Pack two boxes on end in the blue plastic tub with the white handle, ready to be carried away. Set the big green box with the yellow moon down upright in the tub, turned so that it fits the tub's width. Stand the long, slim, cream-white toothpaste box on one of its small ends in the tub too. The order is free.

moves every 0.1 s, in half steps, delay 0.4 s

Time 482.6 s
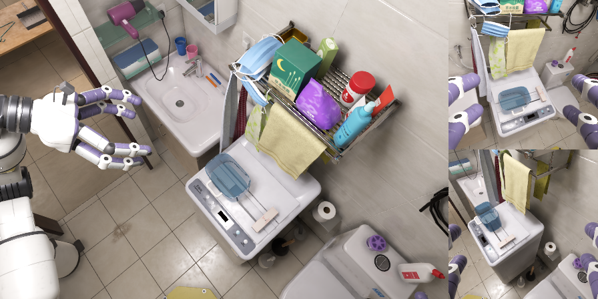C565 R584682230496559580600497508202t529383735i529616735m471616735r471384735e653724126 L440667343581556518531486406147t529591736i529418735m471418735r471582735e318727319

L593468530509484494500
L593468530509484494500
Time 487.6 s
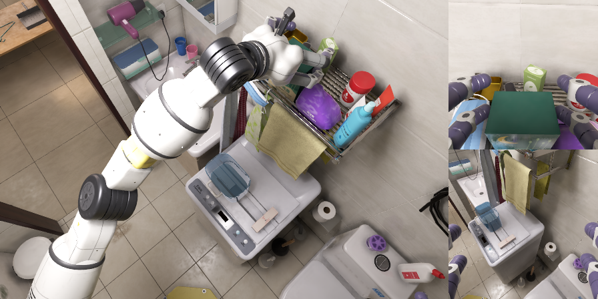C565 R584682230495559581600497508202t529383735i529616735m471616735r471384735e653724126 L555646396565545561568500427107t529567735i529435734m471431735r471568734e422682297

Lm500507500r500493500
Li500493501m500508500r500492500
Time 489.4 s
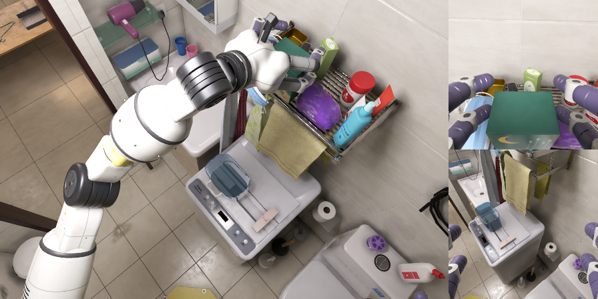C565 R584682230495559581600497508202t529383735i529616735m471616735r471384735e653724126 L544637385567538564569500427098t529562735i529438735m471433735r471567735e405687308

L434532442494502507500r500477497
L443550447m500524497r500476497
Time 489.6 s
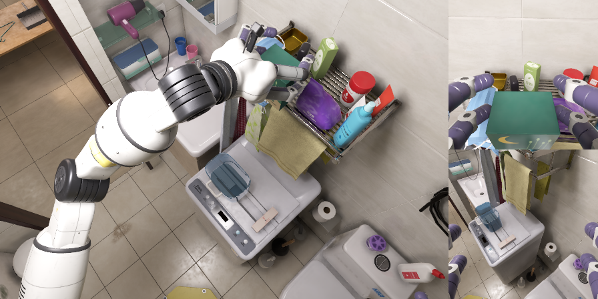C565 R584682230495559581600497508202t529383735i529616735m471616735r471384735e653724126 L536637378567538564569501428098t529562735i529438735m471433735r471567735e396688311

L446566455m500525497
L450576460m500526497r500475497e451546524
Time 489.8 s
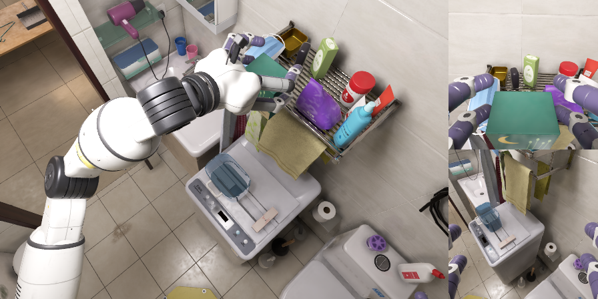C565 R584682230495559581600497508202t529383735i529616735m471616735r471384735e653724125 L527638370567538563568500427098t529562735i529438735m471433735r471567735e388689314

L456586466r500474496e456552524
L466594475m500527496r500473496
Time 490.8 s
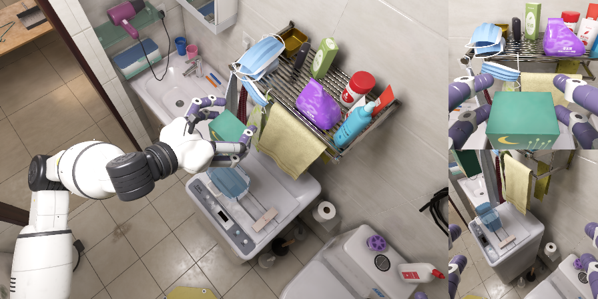C565 R584682230495559581600497508202t529383735i529616735m471616735r471384735e653724125 L505678351567540562568500426098t529562735i529438734m471434735r471566735e358716326

L492608507500502500500m500534495
L492604507500502500500r500467495
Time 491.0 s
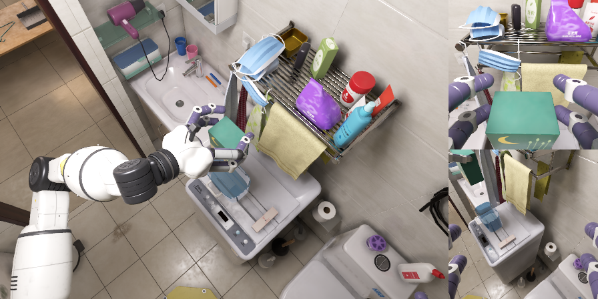C565 R584682230495559581600497508202t529383735i529616735m471616735r471384735e653724125 L504690352568539562567501426098t529562735i529438734m471434735r471566735e354724327

L493604505500502500500m500535494r500466494
L493604505501502502500m500536494
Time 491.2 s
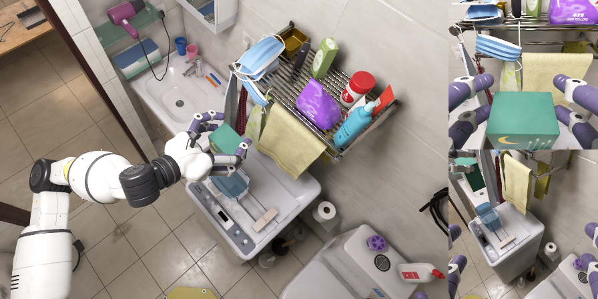C565 R584682230495559581600497508202t529383735i529616735m471616735r471384735e653724126 L504702353568539562567501426098t529562735i529438734m471434735r471566734e350731328

L494602507501502502500r500465494
L493596505500502500500m500537494
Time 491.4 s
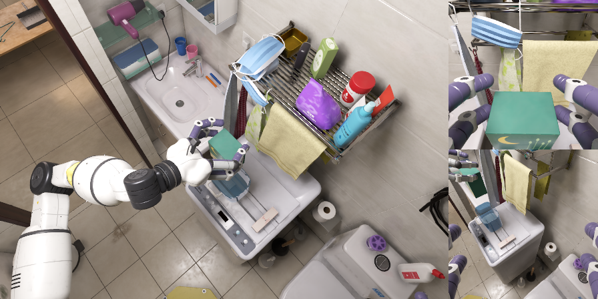C565 R584682230495559581600497508202t529383735i529616735m471616735r471384735e653724125 L503714354569539562566501425098t529562735i529438734m471434735r471566734e346739328

L493578505500502500500m500538494r500464494
L496558501r500463494
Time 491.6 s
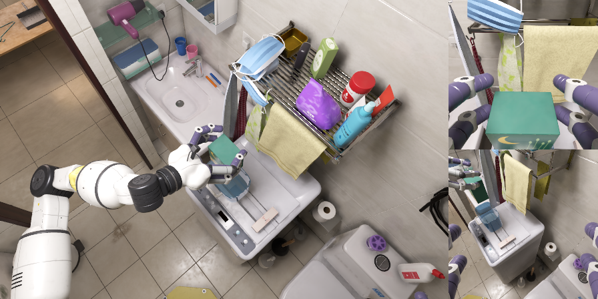C565 R584682230495559581600497508202t529383735i529616735m471616735r471384735e653724126 L502725355569538561566501425098t529562735i529438734m471434735r471566734e342747327

L496540501m500539493
L498520501r500462493
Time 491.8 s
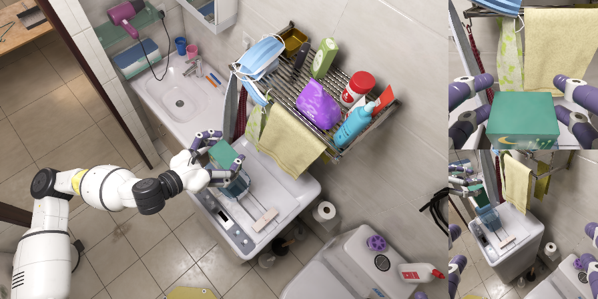C565 R584682230495559581600497508202t529383735i529616735m471616735r471384735e653724126 L502737355569538561565502424098t529562735i529438734m471434734r471566734e339754326

Lm500540493r500461493
Lm500541493
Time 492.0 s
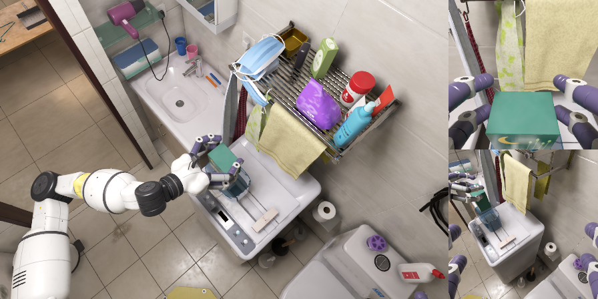C565 R584682230495559581600497508202t529383735i529616735m471616735r471384735e653724126 L501745356570537561565502424098t529562735i529438734m471434735r471566734e335760325

L500498500500500500500r500460493
Lm500542492
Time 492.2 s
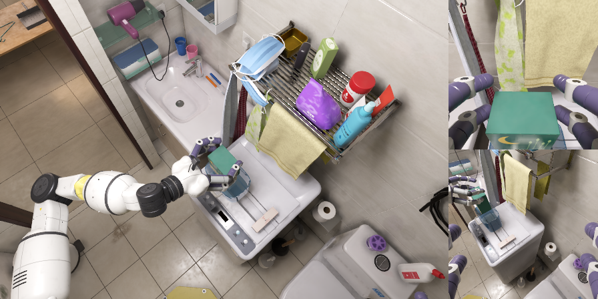C565 R584682230495559581600497508202t529383735i529616735m471616735r471384735e653724126 L501750356570537561565502424098t529562735i529438734m471434735r471566734e334763324

Lr500459493
Lm500543492r500458492
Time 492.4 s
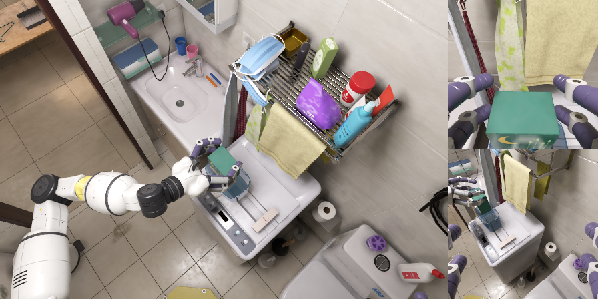C565 R584682230495559581600497508202t529383735i529616735m471616735r471384735e653724126 L501751356570537561565502424098t529562735i529438734m471434735r471566734e334763324

L502500499
L502506499m500544492r500457492
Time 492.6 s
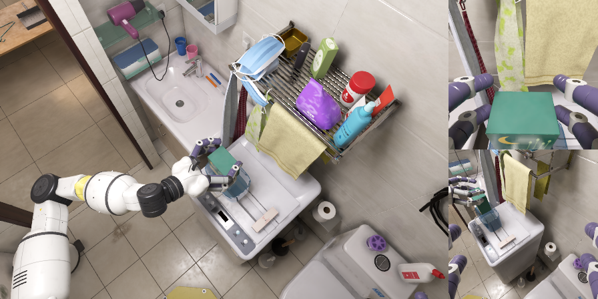C565 R584682230495559581600497508202t529383735i529616735m471616735r471384735e653724126 L501751356570537561565502424098t529562735i529438734m471434735r471566734e334763324

L503516501m500544491
L503528501502500499500m500545491r500456492
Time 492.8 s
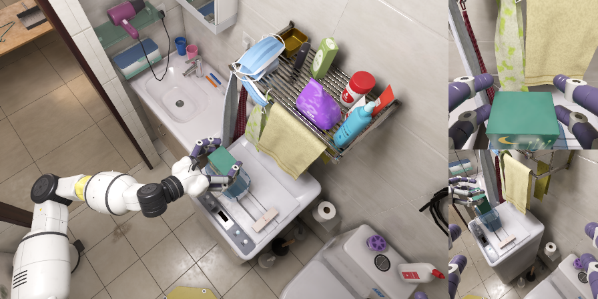C565 R584682230495559581600497508202t529383735i529616735m471616735r471384735e653724126 L501751356570537561565502424098t529562735i529438734m471434735r471566734e334763324

L503540503
L506554504m500546491r500455491
L506562504503500501500m500546490r500454491
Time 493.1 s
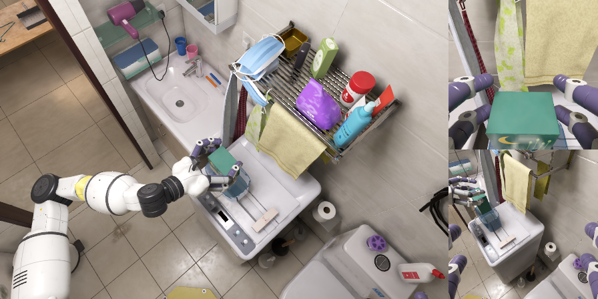C565 R584682230495559581600497508202t529383735i529616735m471616735r471384735e653724126 L501752356570538561565502424098t529562735i529438734m471435735r471566734e334764324

L506572504m500547490
L506570504501500502500r500453491
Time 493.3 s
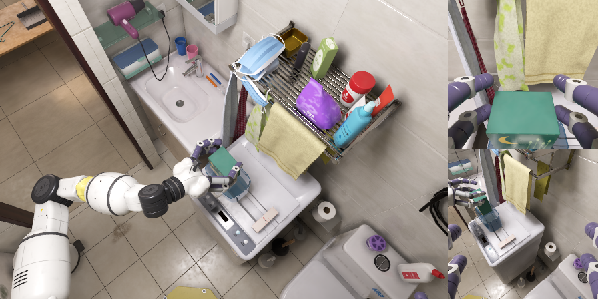C565 R584682230495559581600497508202t529383735i529616735m471616735r471384735e653724126 L501755356570537561565502424098t529562735i529438734m471435735r471566734e334765324

L506574504m500548490r500453490e496532491
L506570504501500502500r500452490
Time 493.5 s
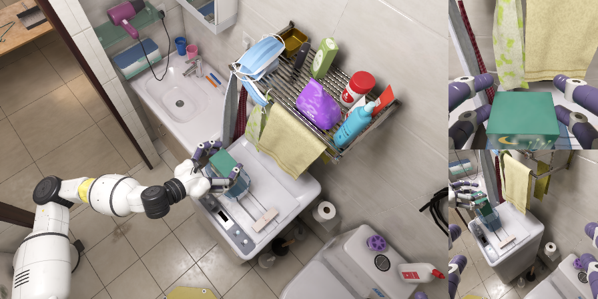C565 R584682230495559581600497508202t529383735i529616735m471616735r471384735e653724126 L502760357570537561565503424098t529562735i529438734m471435735r471566734e333769323

L506564504m500549489
L503554503r500451490
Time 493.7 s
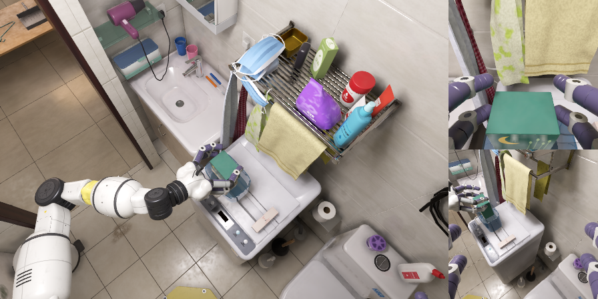C565 R584682230495559581600497508202t529383735i529616735m471616735r471384735e653724126 L503768358570537561565504424098t529562735i529438734m471435735r471566734e333773322

L503546501499500503500m500549489
L503532501r500450489
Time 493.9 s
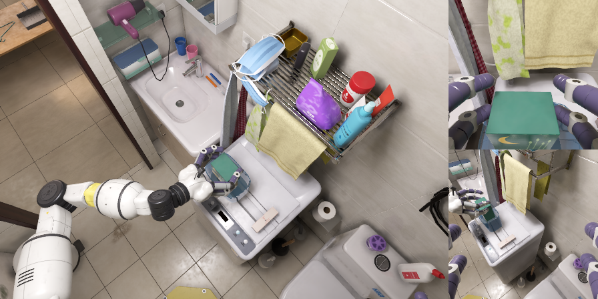C565 R584682230495559581600497508202t529383735i529616735m471616735r471384735e653724126 L503776358570538561565504424098t529562735i529438734m471435735r471565734e332777321

L502520499m500550488
L500514500r500450489
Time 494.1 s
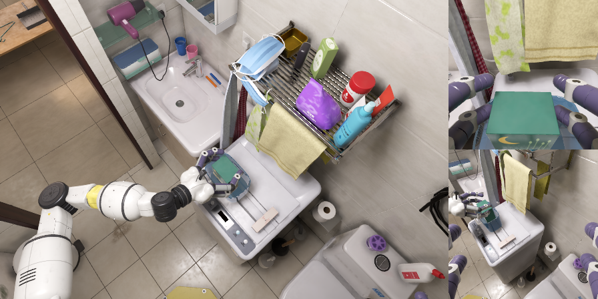C565 R584682230495559581600497508202t529383735i529616735m471616735r471384735e653724126 L504783359569537562565505424098t529562735i529438734m471435735r471565734e332781320

Lm500551488
L500502500
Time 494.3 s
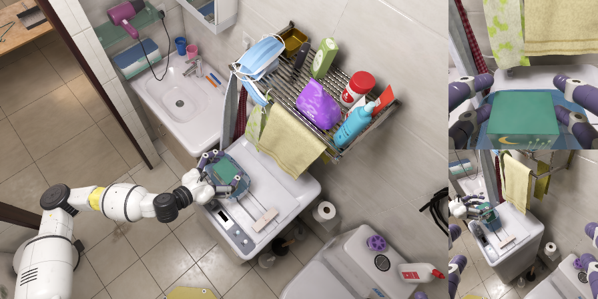C565 R584682230495559581600497508202t529383735i529616735m471616735r471384735e653724126 L504789359569538562565505424098t529562735i529438734m471435735r471565735e332784319

Lr500449488
Lm500551488
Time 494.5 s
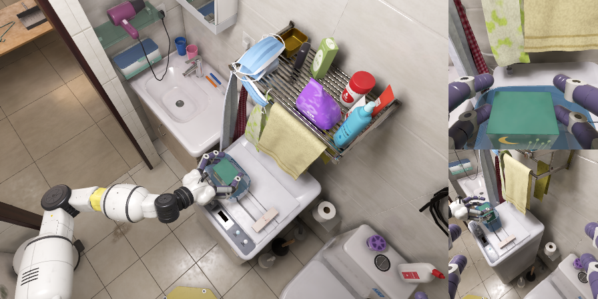C565 R584682230495559581600497508202t529383735i529616735m471616735r471384735e653724126 L505791359569538561565505424098t529562735i529438734m471435735r471565734e332785319

hold
Lr500449488
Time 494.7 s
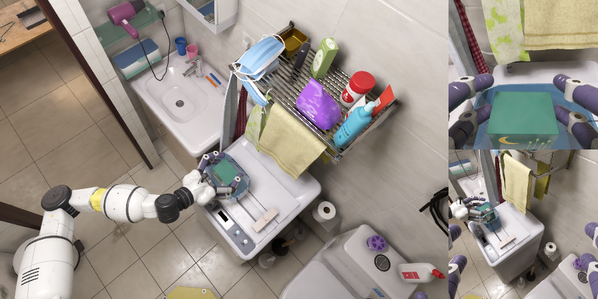C565 R584682230495559581600497508202t529383735i529616735m471616735r471384735e653724126 L505792359569538561565505424098t529562735i529438734m471435734r471565735e332786318

Lt500512499i500487500m500539492r500460492
Lt500512500m500537493r500462493
Li500490500m500536494r500464494
Lm500534494r500466494
Lm500532495r500467495
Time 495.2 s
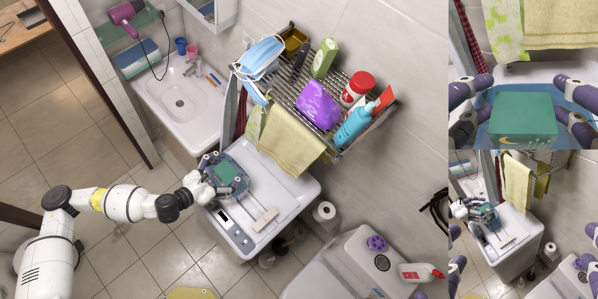C565 R584682230495559581600497508202t529383735i529616735m471616735r471384735e653724126 L505792359569538561565505424098t529562735i529438734m471436734r471564735e332786318

Lm500530495r500469495
Lm500528496r500471496
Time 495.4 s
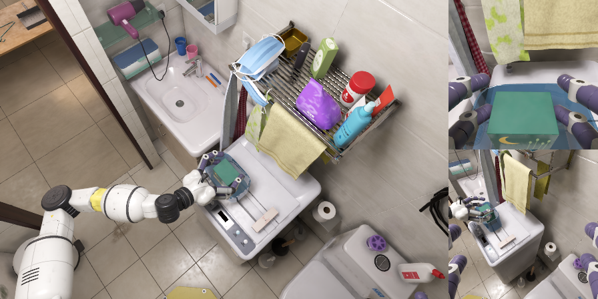C565 R584682230495559581600497508202t529383735i529616735m471616735r471384735e653724126 L505792359569538561565505424117t529571734i529429735m471436735r471564735e332786318

Lm500527496r500473496
Lm500525496r500475496
Lm500523497r500476497
Lm500521497r500478497
Lm500519498r500480498
Lm500518498r500482498
Lm500516498r500483498
Lm500515498r500485498
Lm500513499r500487499
Lm500512499r500488499
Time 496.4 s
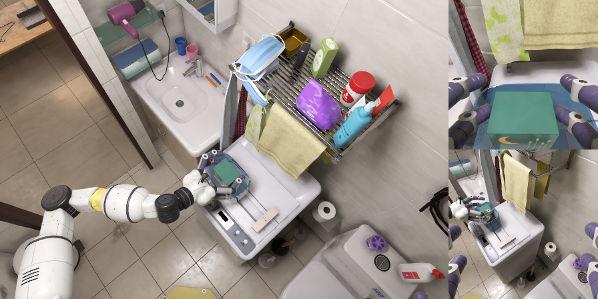C565 R584682230495559581600497508202t529383735i529616735m471616735r471384735e653724126 L505792359569538561565505424122t529574735i529426735m471434734r471566735e332786318

Lm500510499r500490499
Lm500508499r500492499
Lm500507500r500493499
Lm500506500r500495499
Lm500504500r500496500
Lm500503500r500497500
Lm500502500r500499500
Lm500500499r500499500
Lm500499500r500501500
Lm500498500r500502500
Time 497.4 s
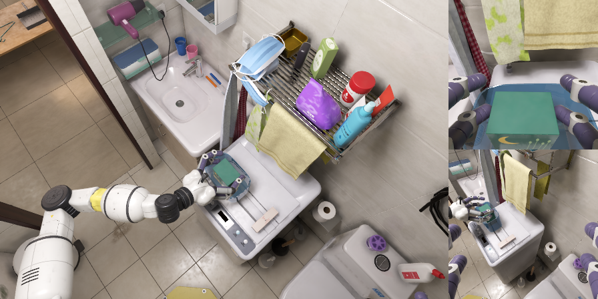C565 R584682230495559581600497508202t529383735i529616735m471616735r471384735e653724126 L505792359569538561565505424122t529574735i529426735m471433735r471567734e332786318

Lm500497500r500503500
Lm500496500r500504500
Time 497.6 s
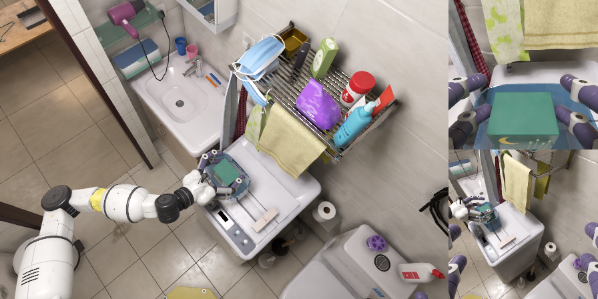C565 R584682230495559581600497508202t529383735i529616735m471616735r471384735e653724126 L505792359569538561565505424122t529574735i529426735m471433735r471568734e332786318

Lm500495500r500504500
L500498500r500504500
L497490499
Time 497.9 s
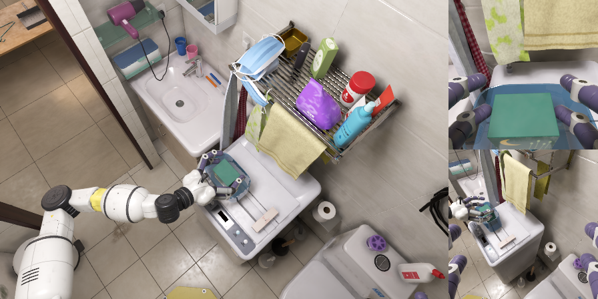C565 R584682230495559581600497508202t529383735i529616735m471616735r471384735e653724126 L505792359569538561565505424122t529574735i529426735m471431734r471569734e332785318

L494480496
L493468494
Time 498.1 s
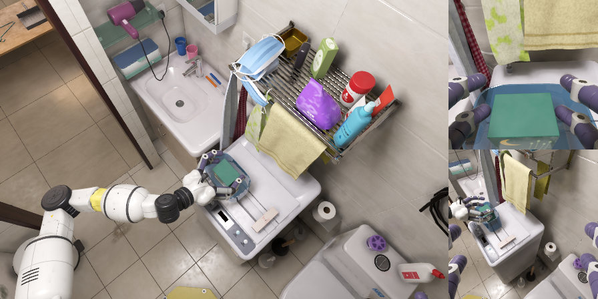C565 R584682230495559581600497508202t529383735i529616735m471616735r471384735e653724126 L505792359569538561565505424122t529574735i529426735m471429734r471571734e332785318

L493462492
L493458492e499472509
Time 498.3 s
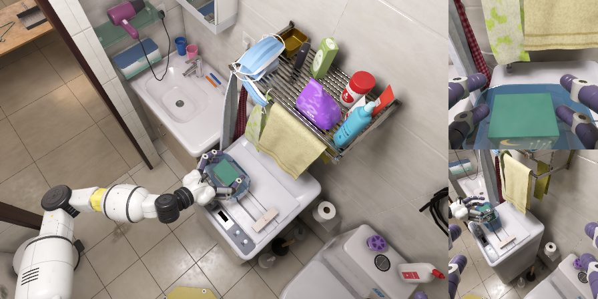C565 R584682230495559581600497508202t529383735i529616735m471616735r471384735e653724126 L505792359569538561565505424122t529574735i529426735m471426734r471573734e332785318

L493466494e497474508
L495474498
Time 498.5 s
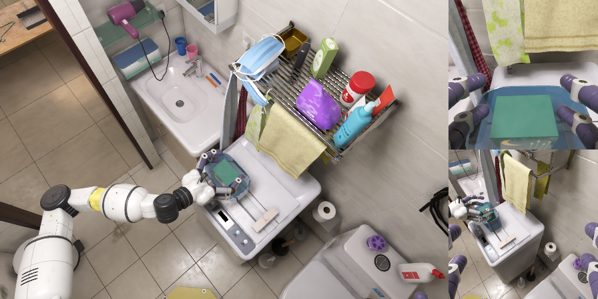C565 R584682230495559581600497508202t529383735i529616735m471616735r471384735e653724126 L504789359569538561565505424122t529574735i529426735m471426734r471574734e332784319

L497486499
hold
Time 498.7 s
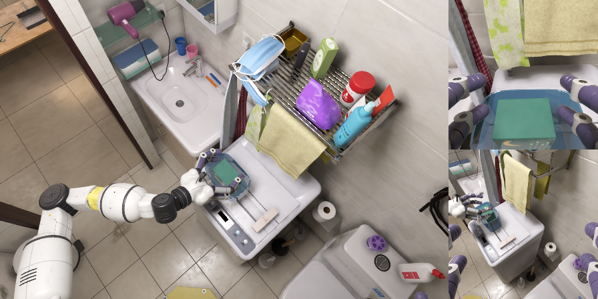C565 R584682230495559581600497508202t529383735i529616735m471616735r471384735e653724126 L503785358569538561565505424122t529574735i529426735m471426734r471574734e331782319

hold
hold
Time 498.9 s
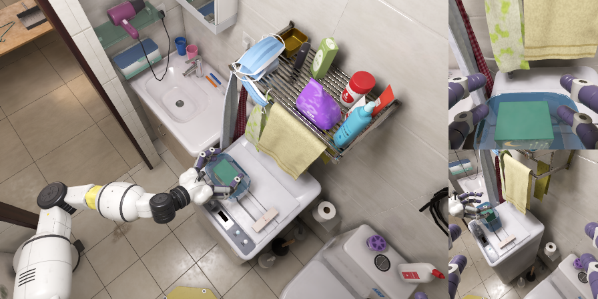C565 R584682230495559581600497508202t529383735i529616735m471616735r471384735e653724126 L502781357569538561565505424122t529574735i529426735m471426734r471574734e331779320

L505500490t500489500i500512500m500512500r500488500
L509500479498500501500
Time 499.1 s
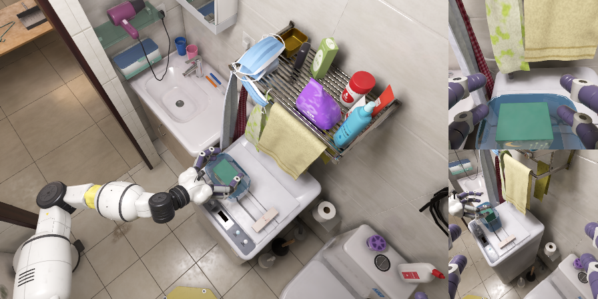C565 R584682230495559581600497508202t529383735i529616735m471616735r471384735e653724126 L502780357569539561565505424122t529574735i529426735m471426734r471574734e331778320

L519500462495498504500t500489500i500512500m500512500r500488500
L528500446492498507500t500489500i500512500m500512500r500488500
L535500426491498510500t500488500i500512500m500512500r500488500
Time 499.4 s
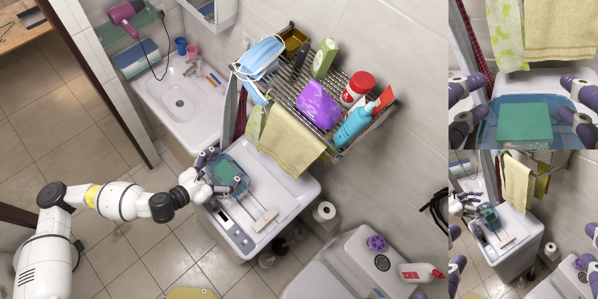C565 R584682230495559581600497508202t529383735i529616735m471616735r471384735e653724126 L502780357569539561565505424122t529573735i529426735m471426734r471574734e331778320

L541500413489500511500t500488500i500512500m500512500r500488500
L545500407489498511500t500496499i500505499m500505499r500495499
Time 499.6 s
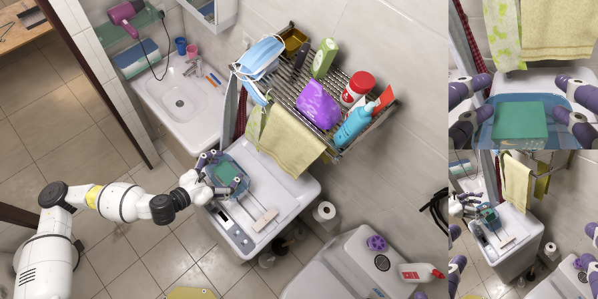C565 R584682230495559581600497508202t529383735i529616735m471616735r471384735e653724126 L503780354569539561565505424102t529564735i529436735m471436734r471564734e332779321

L548502404487498511500t500497500i500504500m500504500r500496500
L549500406487498511500t500496499i500505499m500505499r500495499
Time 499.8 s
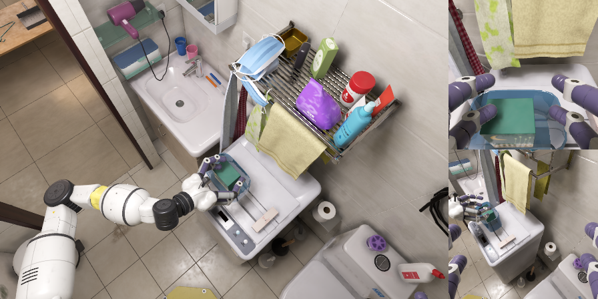C565 R584682230495559580600497508202t529383735i529616735m471616735r471384735e653724126 L507780347567543560565504424089t529557735i529443735m471443735r471557734e338778322

L547500406488500513500t500499500i500500501m500500501r500500501
L547502406488500513500i500500501m500500501r500500501
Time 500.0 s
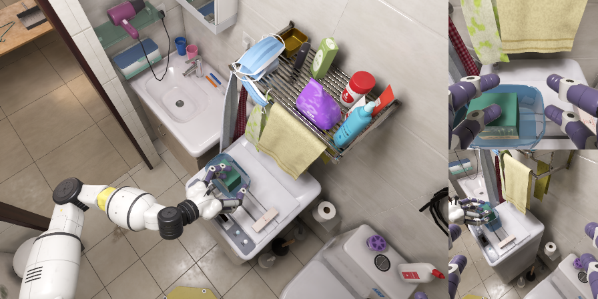C565 R584682230495559580600497508202t529383735i529616735m471616735r471384735e653724126 L511781338566547558565503424074t529549735i529450735m471450735r471550734e347777324

L545508411487498511500t500501500i500499500
L544524420488500509500
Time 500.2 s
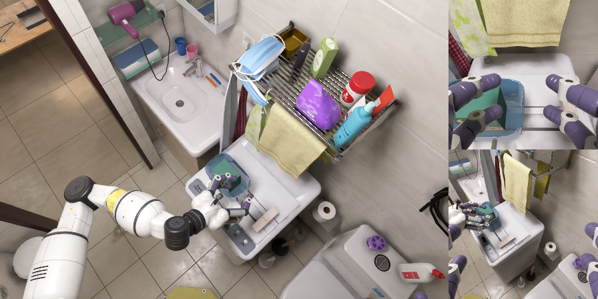C565 R584682230495559580600497508202t529383735i529616735m471616735r471384735e653724126 L516781327564552557565502424072t529549735i529451734m471451734r471549734e358776325

L539540435492500507500
L532560455496500506500
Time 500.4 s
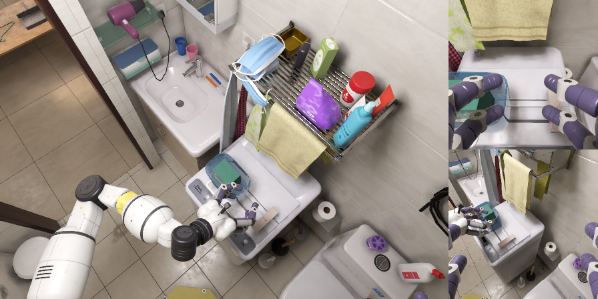C565 R584682230495559580600497508202t529383735i529616735m471616735r471384735e653724126 L521781317562557554565502424069t529547734i529452735m471452734r471547734e370774326

L530574467
L524574480498502501500
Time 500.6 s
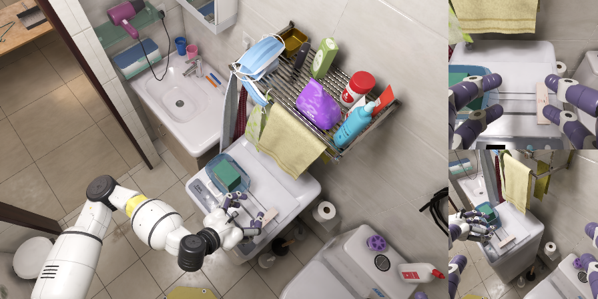C565 R584682230495559580600497508202t529383735i529616735m471616735r471384735e653724126 L526783308559562552566500425070t529548734i529452735m471452735r471548735e381773325

L516566487
L510546494
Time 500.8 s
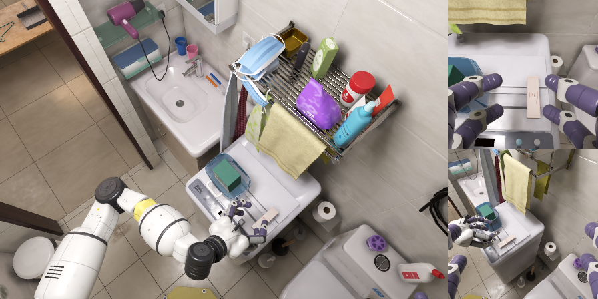C565 R584682230495559580600497508202t529383735i529616735m471616735r471384735e653724126 L530788302557564551566500425070t529548734i529452734m471452735r471548735e390774324

L505528496
L502514499
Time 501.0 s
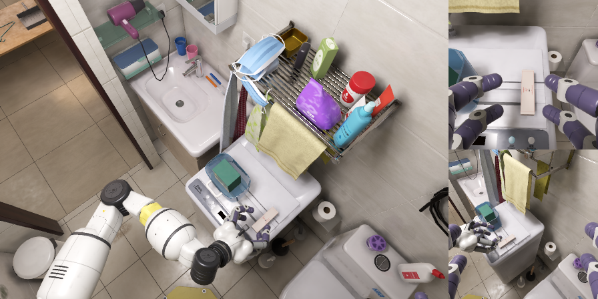C565 R584682230495559580600497508202t529383735i529616735m471616735r471384735e653724126 L533796299556565551566501425070t529548734i529452734m471452735r471548735e394777322

L500506500
hold
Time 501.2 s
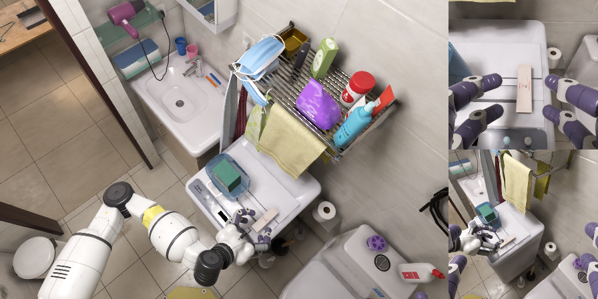C565 R584682230495559580600497508202t529383735i529616735m471616735r471384735e653724126 L535803298556565550566501425070t529548734i529452734m471452735r471548735e395781320

hold
L501504502t500496500i500504500m500506499r500494499
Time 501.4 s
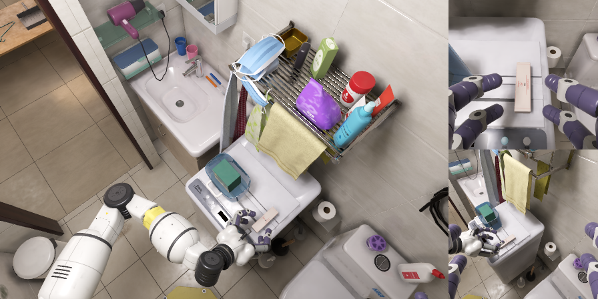C565 R584682230495559581600497508202t529383735i529616735m471616735r471384735e653724126 L535805297557565550566501425070t529548734i529452734m471452735r471548735e395783320

L504512505
L507524508t500496500i500504500m500505500r500495500
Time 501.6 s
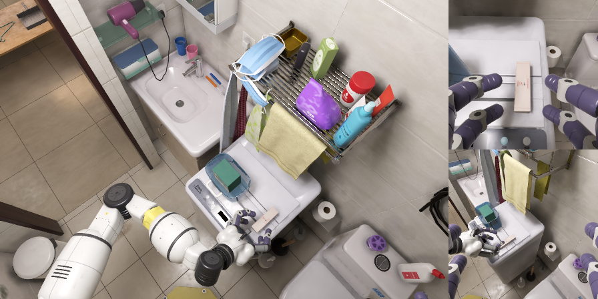C565 R584682230495559581600497508202t529383735i529616735m471616735r471384735e653724126 L535806297557565550566500425070t529548734i529452734m471452735r471548735e394783320

L511534511t500499500m500502500r500498500
L514544514t500496499i500507499m500507499r500493499
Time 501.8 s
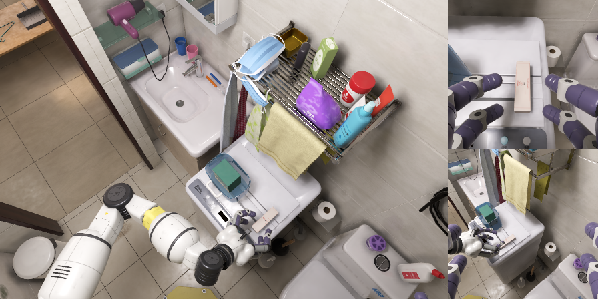C565 R584682230495559581600497508202t529383735i529616735m471616735r471384735e653724126 L535806297557565550566500425070t529548734i529452734m471452735r471548735e394783320

L514550514t500499500i500502500m500502500r500498500
L513550512t500496500i500505499m500506499r500494499
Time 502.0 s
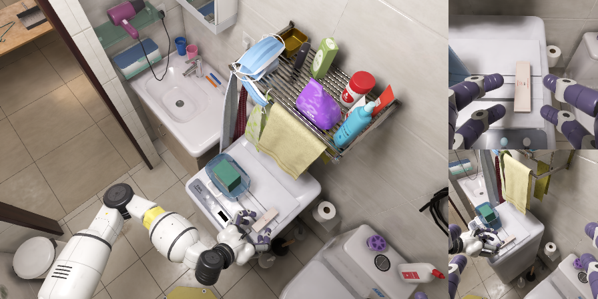C565 R584682230495559581600497508202t529383735i529616735m471616735r471384735e653724126 L536807298557565550566500425063t529544734i529455734m471457734r471543734e394784320

L511544511t500501500i500500501m500500501r500500501
L507534506t500497499i500506499m500506499r500494499
